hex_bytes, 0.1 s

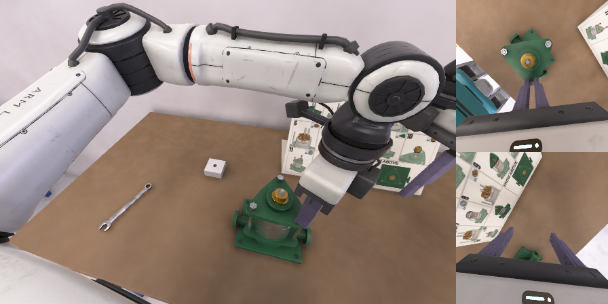R 349 301 267, 0 100 0, 21 0 -98, 100. L 150 326 172, 0 100 0, 71 0 71, 12. Base. Head 21 43. Camera 481, 0 68 74, 100 0 0

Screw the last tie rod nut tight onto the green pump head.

80080080080080080037F8047FE802804801818FFA800800800800800
